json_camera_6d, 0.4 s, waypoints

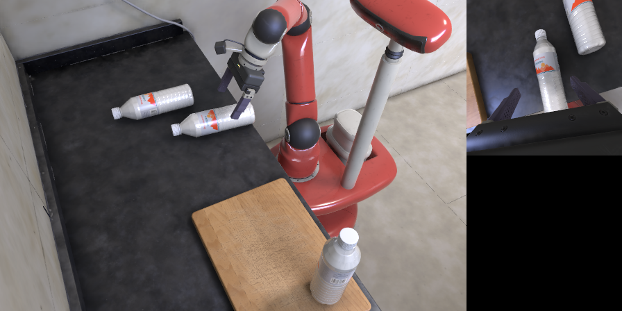R -11 -143 1092, -42 68 59, -32 -73 61, 100. Camera 1635, 0 -64 -77
{"arm": {"position": [-0.011, -0.143, 1.092], "rotation": [-0.848, -0.070, -0.526, -0.318, -0.726, 0.610], "gripper": 0.100}}

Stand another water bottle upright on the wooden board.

{"arm": {"position": [-0.016, -0.148, 1.099], "rotation": [-0.851, -0.070, -0.521, -0.311, -0.733, 0.605], "gripper": 0.100}}
